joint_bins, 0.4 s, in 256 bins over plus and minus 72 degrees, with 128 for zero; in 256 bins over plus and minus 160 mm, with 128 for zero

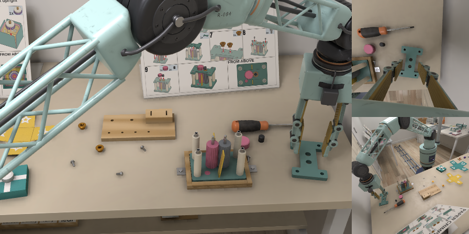R joints 60 60 55 0 65 -49, 546 -888 57, 0 1 -100, -20 -98 -1, 58. Torso joints 46. Base. Camera -322 -510 869, 77 -3 -63, -5 -100 0

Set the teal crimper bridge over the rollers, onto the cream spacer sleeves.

128 130 130 128 125 128 84 128 128 128 128
